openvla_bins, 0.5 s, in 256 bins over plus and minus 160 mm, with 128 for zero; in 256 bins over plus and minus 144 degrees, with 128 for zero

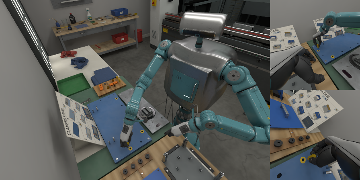R -43 319 818, 7 77 64, -53 57 -63, 8, tips 16 35 124, 24 58 125, 7 58 126. L 206 232 774, -16 38 91, 89 -34 30, 36, tips 15 -12 124, 15 -82 125, 6 -44 74. Base. Camera 828, -7 -76 -65

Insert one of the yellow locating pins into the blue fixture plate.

135 132 129 130 127 129 0 128 128 128 128 128 128 128 128 128 128 128 128 128 128 128 97 128 128 128 128 128 128 128 128 128 128 128 128
